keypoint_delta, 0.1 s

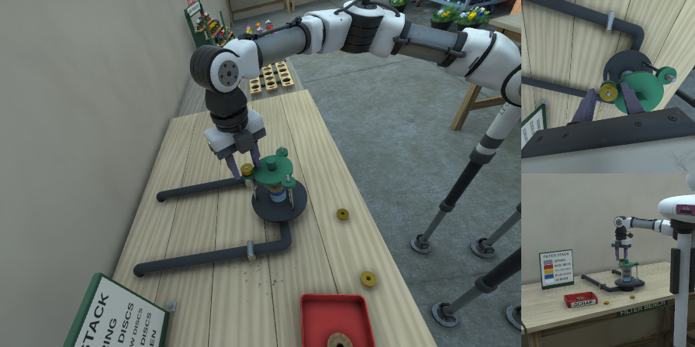R -101 357 383, -1 100 0, 84 1 54, 44. Base. Camera 534, -13 70 70, 98 19 0

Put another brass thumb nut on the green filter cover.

R501495500 B500500500
